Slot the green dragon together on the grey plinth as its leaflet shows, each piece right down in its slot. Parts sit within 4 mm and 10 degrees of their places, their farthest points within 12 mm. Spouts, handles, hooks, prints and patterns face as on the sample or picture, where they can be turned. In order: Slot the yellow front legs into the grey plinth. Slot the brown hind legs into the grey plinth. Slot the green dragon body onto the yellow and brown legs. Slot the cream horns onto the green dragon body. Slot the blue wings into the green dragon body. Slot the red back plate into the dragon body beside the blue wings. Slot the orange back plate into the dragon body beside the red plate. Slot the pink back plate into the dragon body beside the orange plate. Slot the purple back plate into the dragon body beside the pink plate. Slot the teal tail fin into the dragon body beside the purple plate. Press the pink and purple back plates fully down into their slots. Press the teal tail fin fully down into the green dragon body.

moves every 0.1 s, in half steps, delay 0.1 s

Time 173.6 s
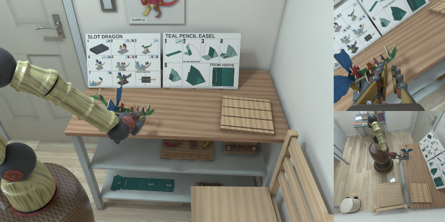C541 R460710479517551584578545457010e382596402

R491506505524518524540
R493506504524516524540
R493506504526514526540
R493506506526514526540
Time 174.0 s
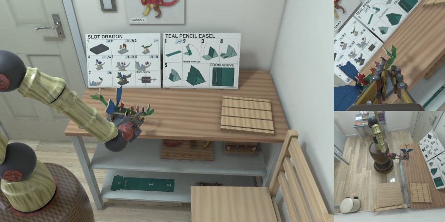C541 R459711480519538590563566459011e388600403

R491508507524512526540
R491506505524510526540
R493506504527510528540
R493506504527510528540
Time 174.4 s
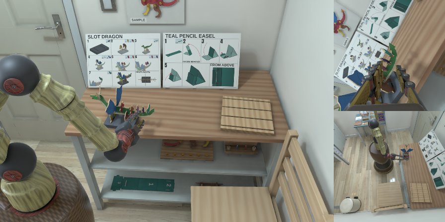C541 R458713482520527594547582467037e393603404

R491506505527508528533
R491506505525508528500
R493506504525506528500e548532513
R493506504527504528500e552534514
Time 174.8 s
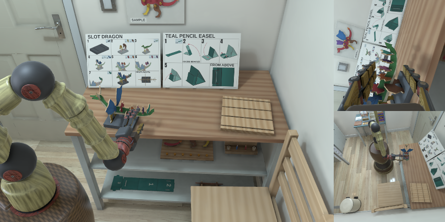C541 R456715483521512597524596483075e404611406

R493506504524504526500
R492506502521502523500
R494502502520500517500
R494502502515500515500
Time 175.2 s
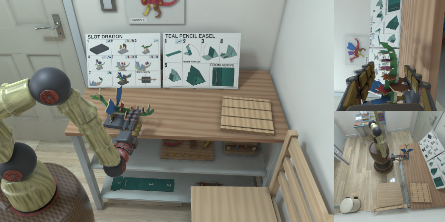C541 R455717484522499598506600499075e412618409

R494500502510500512500
R496498501506500507500
hold
hold
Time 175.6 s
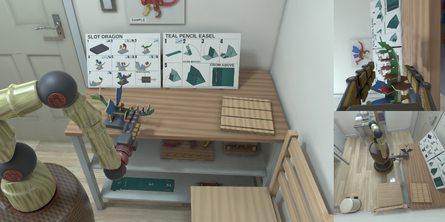C541 R455718484522496597500600504075e414620410

hold
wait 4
R500496508
R504494520
R508492535
